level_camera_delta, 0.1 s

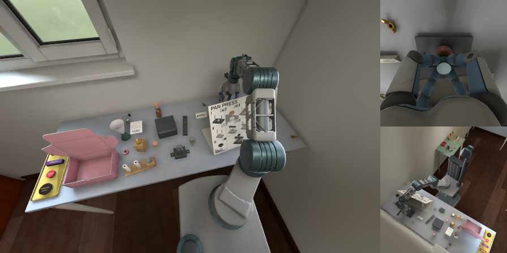R 256 664 694, 1 100 0, 85 -1 -53, 26, tips 0 -22 157, 23 0 157, 0 23 158, -22 0 157. Base. Head -6 54. Camera 1555, 0 81 58, 100 0 0

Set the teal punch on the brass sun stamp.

R500510500500500500486t500510495i486501494m499483492r512501494 B500500500
